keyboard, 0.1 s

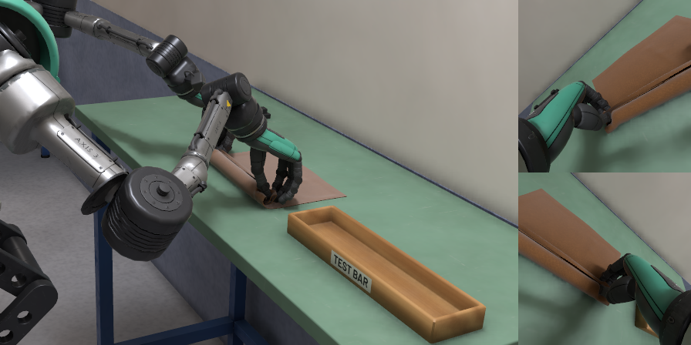R 48 550 1325, -1 100 0, 88 1 48, 0, tips 16 41 123, 21 56 126, 4 53 125, -13 54 122, -29 57 110. L -54 548 1531, 1 100 0, -88 1 -48, 0, tips 16 -41 124, 21 -57 127, 4 -54 125, -13 -53 122, -29 -56 110. Base. Camera 1427, 2 36 93, 100 -5 0

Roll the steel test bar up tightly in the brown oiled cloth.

R> z27 thumb 0 -3 0 index 0 1 0 middle 0 4 0 L> z29 thumb 0 3 0 index 0 -2 -1 middle 0 -4 0
